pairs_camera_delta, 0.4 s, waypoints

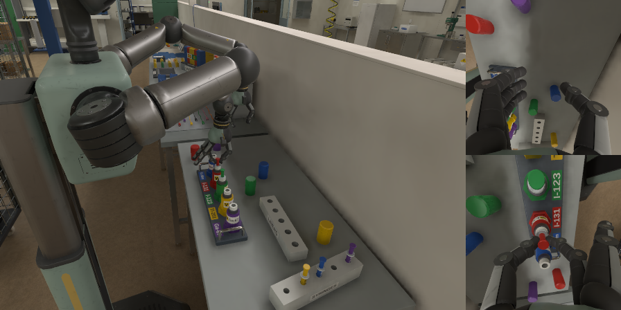R -61 19 1131, -11 88 47, -96 2 -27, 6, tips 0 -14 145, 23 90 139, 0 10 146, -23 90 139. L 34 -155 1291, -2 87 50, 96 -13 26, 56, tips 0 38 145, 23 -36 147, 0 -36 147, -23 -36 147. Base. Camera 721, 2 -87 -49

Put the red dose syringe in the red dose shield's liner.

R: position x=+0 y=+2 z=+1 rotation rx=+0.0 ry=-0.1 rz=+0.8 grip=+2 thumb thumb_x=+0 thumb_y=-1 thumb_z=+0 index index_x=+0 index_y=+0 index_z=+0 middle middle_x=+0 middle_y=+1 middle_z=+0 ring ring_x=+0 ring_y=+0 ring_z=+0 | L: position x=+0 y=+0 z=+0 rotation rx=-0.2 ry=-0.1 rz=+0.0 thumb thumb_x=+0 thumb_y=+0 thumb_z=+0 index index_x=+0 index_y=-1 index_z=+0 middle middle_x=+0 middle_y=+0 middle_z=+0 ring ring_x=+0 ring_y=+0 ring_z=+0 | base forward=+0 left=+0 turn_left=+0.0
